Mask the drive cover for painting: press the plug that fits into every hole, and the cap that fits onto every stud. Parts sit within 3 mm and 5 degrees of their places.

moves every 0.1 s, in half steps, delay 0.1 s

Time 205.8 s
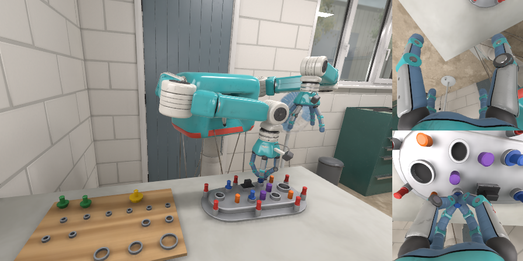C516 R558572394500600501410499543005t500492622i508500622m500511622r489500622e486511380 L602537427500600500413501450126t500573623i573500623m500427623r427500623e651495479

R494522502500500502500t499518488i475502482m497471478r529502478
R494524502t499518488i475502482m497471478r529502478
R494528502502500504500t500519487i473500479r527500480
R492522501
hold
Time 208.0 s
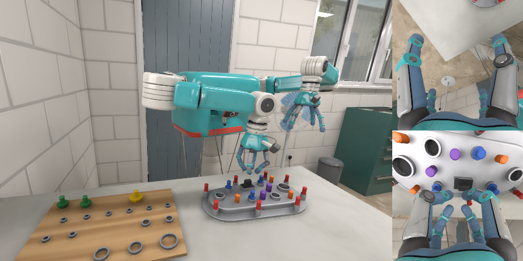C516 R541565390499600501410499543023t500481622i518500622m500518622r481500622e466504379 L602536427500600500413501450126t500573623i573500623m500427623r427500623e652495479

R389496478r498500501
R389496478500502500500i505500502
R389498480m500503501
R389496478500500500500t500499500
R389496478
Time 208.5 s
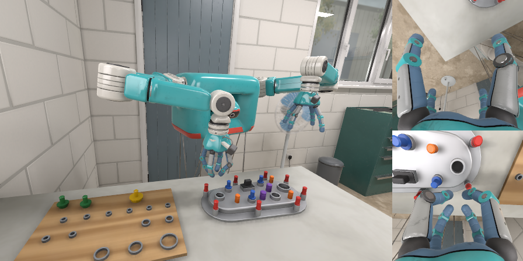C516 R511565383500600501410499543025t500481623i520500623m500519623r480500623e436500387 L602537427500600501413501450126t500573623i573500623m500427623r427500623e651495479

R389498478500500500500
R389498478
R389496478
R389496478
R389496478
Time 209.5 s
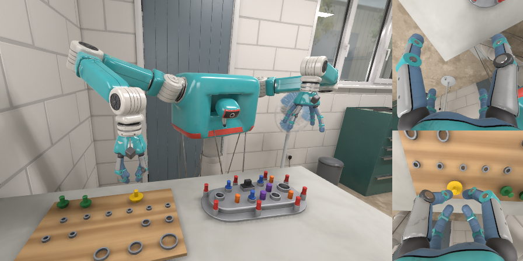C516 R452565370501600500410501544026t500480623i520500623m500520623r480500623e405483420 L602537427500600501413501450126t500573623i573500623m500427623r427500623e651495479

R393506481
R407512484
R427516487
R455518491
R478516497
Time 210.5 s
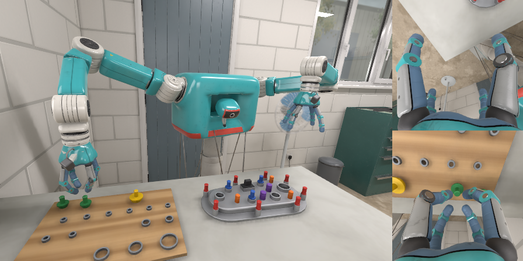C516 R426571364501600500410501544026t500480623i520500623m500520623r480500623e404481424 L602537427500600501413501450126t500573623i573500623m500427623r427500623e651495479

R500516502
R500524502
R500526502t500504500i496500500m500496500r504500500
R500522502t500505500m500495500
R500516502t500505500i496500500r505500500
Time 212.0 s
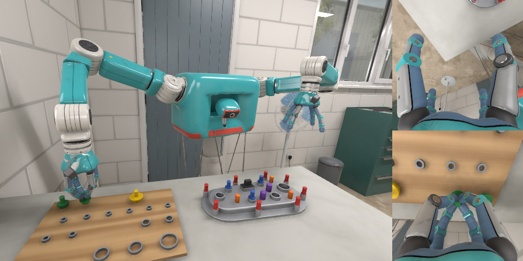C516 R427573365501600500410501544006t500491623i509500622m500510623r490500623e404482423 L602537427500600501413501450126t500573623i573500623m500427623r427500623e651495479

R552430504500498498500r522500486
R580444507i480500487
R600464507500496500500
R610482507500494500500
R612494510500494500500
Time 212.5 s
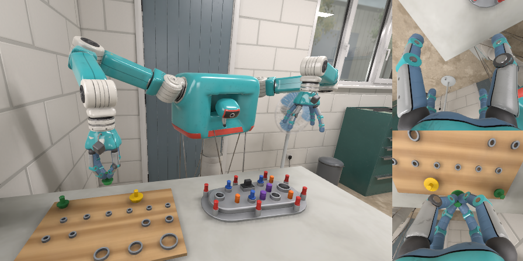C516 R449561367501600500409501541006t500491623i509500622m500510623r490500623e405482420 L602537427500600500413501450126t500573623i573500623m500427623r427500623e651495479

R612498510500494500500e526530440
R612500510500494500500e537530432
R614498510500492500500
R612500510502494500500
R612500510500494500500
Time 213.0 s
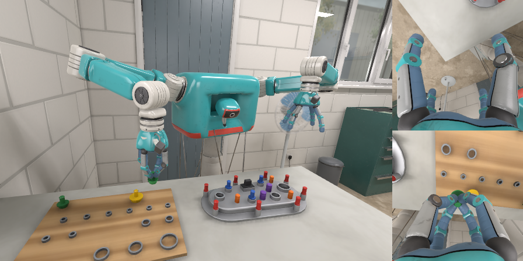C516 R479561370500600501406500535006t500491623i509500622m500510623r490500623e416491403 L602537427500600501413501450126t500573623i573500623m500427623r427500623e651495479

R612498510500494498500
R612498510500494498500
R610498509500494500500e584522442
R605500511500494500500
R594502510500494500500
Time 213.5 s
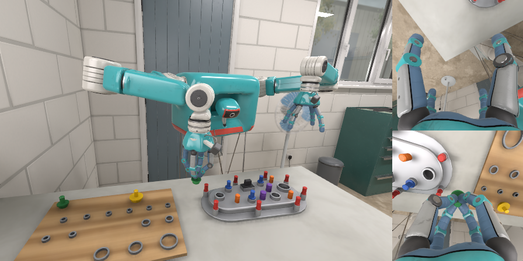C516 R509561372500600501404500529006t500491623i509500622m500510623r490500623e437498386 L602537427501600500413501450126t500573623i573500623m500427623r427500623e651495479

R576506509500494500500
R548510505
R524512504500498500500
R510506503
hold
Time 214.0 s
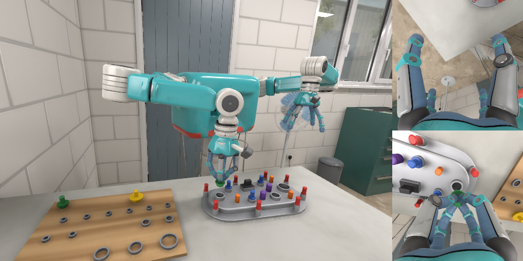C516 R521563374499600501404499526006t500491623i509500622m500510623r490500623e449502382 L602537427500600501413501450126t500573623i573500623m500427623r427500623e651495479

hold
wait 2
Ri480500486m499479487r522500485
R498498502
hold
Rm499479487
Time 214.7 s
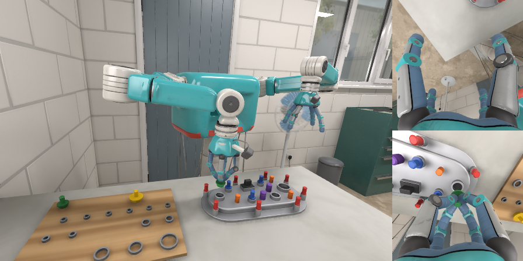C516 R521563374500600501404499526006t500491623i509500622m500511623r490500623e448502382 L602537427500600501413501450126t500573623i573500623m500427623r427500623e651495479

R498496502m499479487
Rm499479487
R498498502m499479487
R500508502m499479487
R500518502500500498500i480500487m499479487
R500524502m498479487
R498524502500500498500m498479487
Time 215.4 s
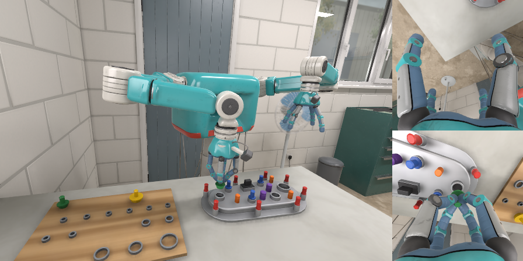C516 R521566374500600501404500527006t500491623i509500622m500511623r490500623e448504382 L602537427500600501413501450126t500573623i573500623m500427623r427500623e651495479

R498518502m498479487
R500514502m498479487
R500510502m498479487
R500510502m498479487
R498510502m498479487
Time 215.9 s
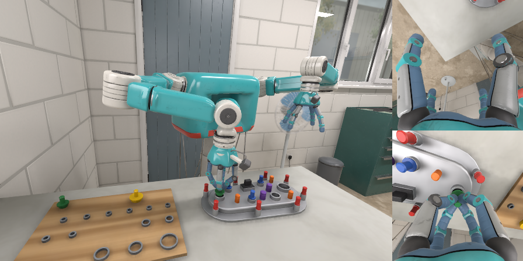C516 R521571374501600502404501527006t500491623i509500622m500511623r490500623e448506382 L602537427500600501413501450126t500573623i573500623m500427623r427500623e651495479

R498512502t499516490i479500486m498477486r524500484
R496516502t499518488i476500483m498475483r526500481
R494522504t499520486i474500480m498472480r529500478
R492526503502500502500t499521486i473500479m498471479r530500477
R492530503i472500479m500470478r529500478
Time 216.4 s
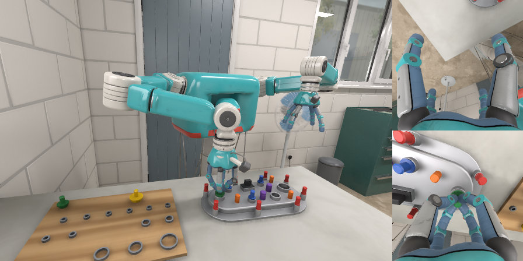C516 R521573374502600501404502526005t500492622i509500622m500510622r490500622e448507382 L602536428500600500413501450126t500573623i573500623m500427623r427500623e651495479

R492530503t500520486
hold
hold
R492516503t500511494i485500491m500484491r516500491
R494510504t500501500i499500500m500499500r501500500
R494504502t500499500i501500500m500501500r499500500
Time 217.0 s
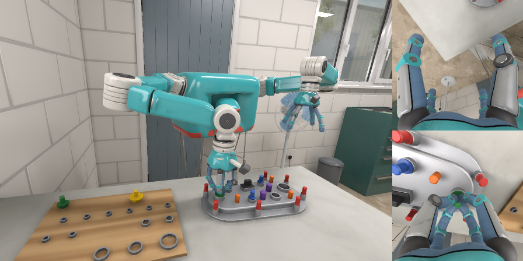C516 R521574374501600501404501526006t500491623i510500622m500510622r490500622e448508381 L602537428500600500413501450126t500573623i573500623m500427623r427500623e651495479

R496500502t500498500i502500500m500503500r498500500
R496498502500500500500t500497499i503500499m500503499r497500499
Rt500492500i508500500m500508500r492500500
R498496502t500489500i511500501m500509501r490500500
R500492502i508500501m500507501r492500501
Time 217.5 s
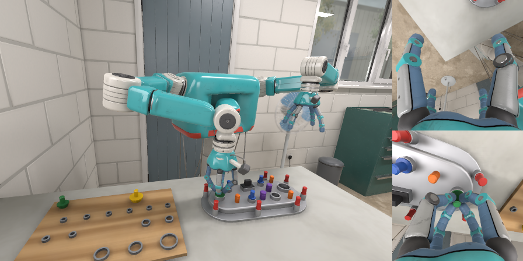C516 R520574374501600502404500526018t500484623i515500622m500516622r484500622e448508382 L602537427500600501413501450126t500573623i573500623m500427623r427500623e651495479

R500482502t500496500
R498472500m500502500
R482464499
R460464499m500499500r501500500
R428472497t500506498i492500497m500491497r509500497
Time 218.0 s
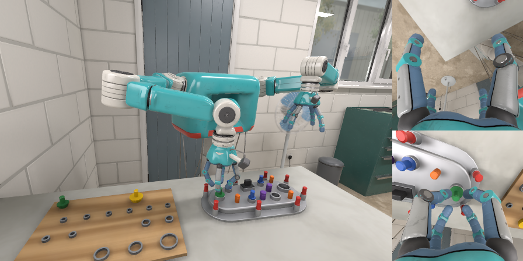C516 R518568374501600501404501526030t500478623i521500623m500521623r478500623e444504383 L602537427500600501413501450126t500573623i573500623m500427623r427500623e651495479

R404482494t500502500i499500500m500499500r502500500
R390490493t500508497i489500496m500489495r511500495e415464548
R388496492t500499501i502500502m500503501r497500501e414466556
R388496492e422470561
R386496492
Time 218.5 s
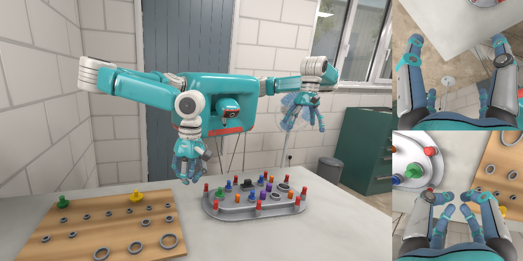C516 R492565371501600501404501526019t500483622i516500622m500515621r485500621e421495396 L602537427500600501413501450126t500573623i573500623m500427623r427500623e651495479

R386496492i503500501
R388498492
R386498492
R386496492
R386496492
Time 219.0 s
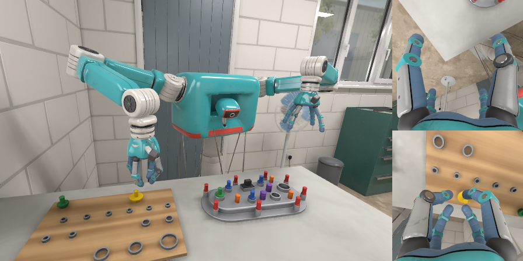C516 R461565368502600502404501527025t500480623i520500623m500519623r480500623e407486414 L602537427500600501413501450126t500573623i573500623m500427623r427500623e651495479

R388496492498500502500
R388496492
R388498492
R388502492
R392504493
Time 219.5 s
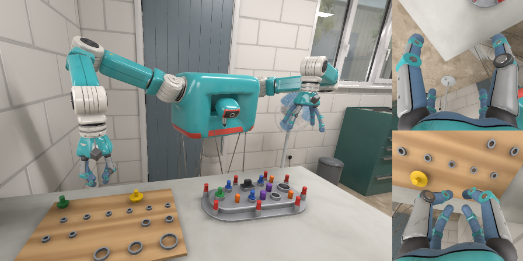C516 R431566365501600501404501527026t500480623i520500623m500519623r480500623e403480425 L602537427500600501413501450126t500573623i573500623m500427623r427500623e651495479

R406510496
R426516497
R454518497
R478518499
R492510501
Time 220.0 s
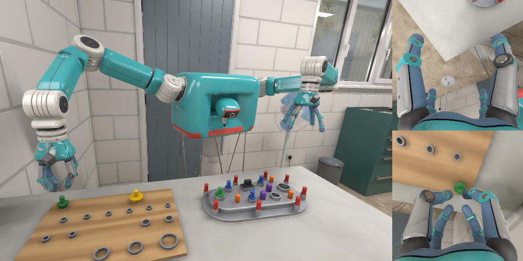C516 R412570363502600501404501527026t500480623i520500623m500519623r480500623e403480426 L602537427500600500413501450126t500573623i573500623m500427623r427500623e651495479

hold
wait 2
R500498500
hold
R500504500
R500512500
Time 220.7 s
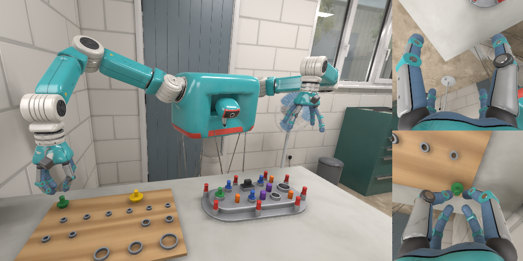C516 R411571363502600501404501527026t500480623i520500623m500519623r480500623e403481425 L602537427500600500413501450126t500573623i573500623m500427623r427500623e651495479

R500520502
R500524502498502500500
R500524502t500505500i494500500m500496500r504500500
R500520500500500500500
R500514500t500505500m500496500r504500500
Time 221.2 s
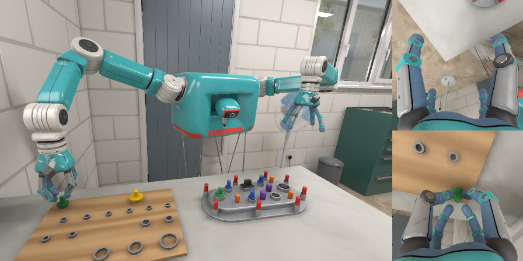C516 R411578363502600500404502528020t500484623i517500624m500517623r482500623e403483423 L602537427500600500413501450126t500573623i573500623m500427623r427500623e651495479

R500508500t500505500i494500499m500496500r505500500
R500504502t500505500i494500499m500496500r505500500
Rt500505500m500496500r505500500
Rt500505500i495500500m500495500r505500500
Rt500501500i501500500m500495500r501500500
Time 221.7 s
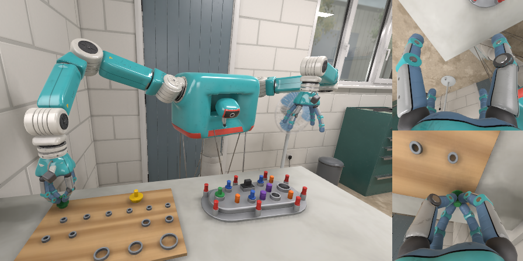C516 R411579363502600500404501528010t500490624i511500623m500513623r487500624e404483422 L602537427500600501413501450126t500573623i573500623m500427623r427500623e651495479

R500492502t500505497i493500496m500493496r508500496
R500480502t500513491i481500487m500482488r519500488
R504460500t500520486i472500479m500473479r528500479
R512436501t500521485i472500478m500472478r529500477
R534428502t500519486i473500479r529500478
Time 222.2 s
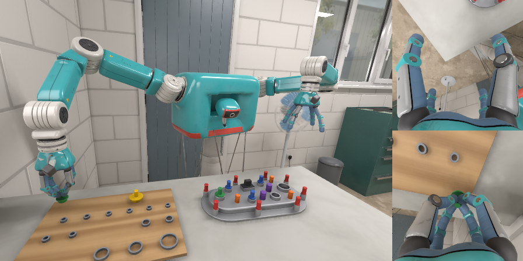C516 R413571363501600500404501527005t500492622i508500621m500511622r489500622e403480425 L602537427500600501413501450126t500573623i573500623m500427623r427500623e651495479

R564434504500502500500t500519487i474500480e495490520
R588452506
R602472507500502498500
R608490509500504498500
R610496507500504500500
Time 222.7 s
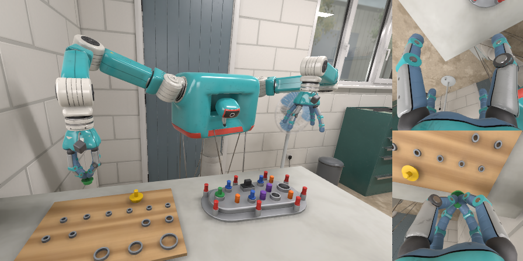C516 R436561365502600500404501529005t500492622i508500621m500511622r489500622e403480425 L602537427500600501413501450126t500573623i573500623m500427623r427500623e651495479

R612500508500504500500
R612500508500504500500
R610498509500504498500
R610498509500504498500
R610500509500504500500
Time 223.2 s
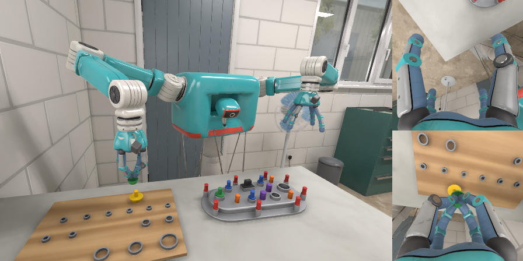C516 R465561368501600500405501532005t500492622i508500621m500511622r489500622e409487411 L602537427501600500413501450126t500573623i573500623m500427623r427500623e651495479

R612500510500504500500
R612498510500504500500e561528430
R610498509500504500500e569526432
R610498509500504500500
R610498509502504498500
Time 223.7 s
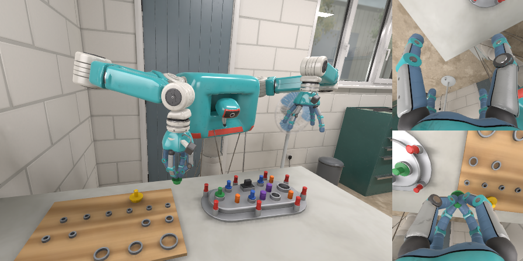C516 R495561371500600500407500536005t500492622i508500621m500511622r489500622e426496393 L602537427500600500413501450126t500573623i573500623m500427623r427500623e651495479

R610498509500504498500
R608498509500504500500
R608498509500504500500
R610498509500504500500
R610498509500504500500
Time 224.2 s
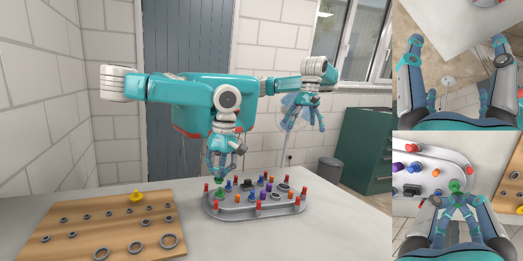C516 R525561373500600501408500539005t500492622i508500621m500511622r489500622e452503381 L602537427501600500413501450126t500573623i573500623m500427623r427500623e651495479

R608498509498504500500
R608498509498504500500e609502491
R607498511500504500500
R598500511
R582504508500502498500
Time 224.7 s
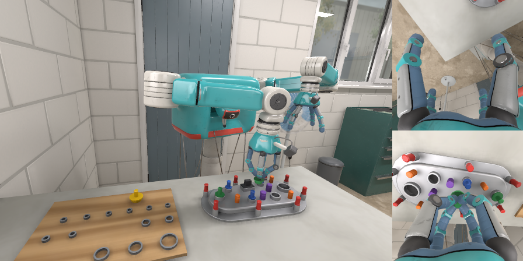C516 R554561376499600502409499542005t500492622i508500621m500511622r489500622e481505379 L602537427500600501413501450126t500573623i573500623m500427623r427500623e651495479

R558506506
R534510504
R516508503498500500500
Ri475500481m499472478r529500477
R500498502
